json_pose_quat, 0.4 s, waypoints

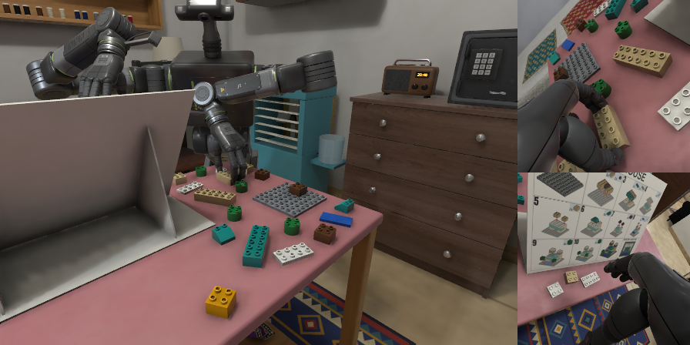R 528 -167 191, 0 0 -100, 100 0 0, 96, tips 15 -12 123, 21 106 124, 4 106 125, -13 107 122, -28 104 102. L 474 90 21, 0 0 -100, -72 -69 0, 57, tips 15 -12 124, 23 -85 125, 6 -84 125, -10 -40 61, -21 -40 55. Base. Camera 1223 198 317, -93 -3 -36, -3 100 0
{"right": {"position": [0.528, -0.167, 0.191], "rotation": [0.002, -0.707, -0.707, 0.001], "gripper": 0.096, "thumb": [0.015, -0.012, 0.123], "index": [0.021, 0.106, 0.124], "middle": [0.004, 0.106, 0.125], "ring": [-0.013, 0.107, 0.122], "little": [-0.028, 0.104, 0.102]}, "left": {"position": [0.474, 0.090, 0.021], "rotation": [0.002, 0.920, -0.393, -0.001], "gripper": 0.057, "thumb": [0.015, -0.012, 0.124], "index": [0.023, -0.085, 0.125], "middle": [0.006, -0.084, 0.125], "ring": [-0.010, -0.040, 0.061], "little": [-0.021, -0.040, 0.055]}, "base": [0.000, 0.000, 0.000]}

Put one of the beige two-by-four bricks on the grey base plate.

{"right": {"position": [0.529, -0.167, 0.191], "rotation": [-0.001, -0.707, -0.707, 0.000]}, "left": {"position": [0.475, 0.091, 0.034], "rotation": [-0.003, 0.920, -0.393, -0.002], "gripper": 0.042, "thumb": [0.018, -0.050, 0.114], "index": [0.022, -0.065, 0.123], "middle": [0.005, -0.064, 0.120], "ring": [-0.010, -0.041, 0.057], "little": [-0.021, -0.040, 0.053]}}
